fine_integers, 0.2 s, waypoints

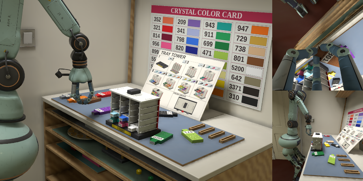R 253 -70 102, 6 1 -100, 95 31 6, 14, tips 0 -9 142, 18 5 145, -16 5 145. Base. Camera -471 -1240 527, 64 73 -26, 76 -65 5
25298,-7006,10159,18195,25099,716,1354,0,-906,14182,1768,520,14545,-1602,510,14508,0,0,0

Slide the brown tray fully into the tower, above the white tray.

22896,-13457,10059,16763,25894,489,0,0,6,13684,-1024,-398,12847,995,-399,12907,1,0,0
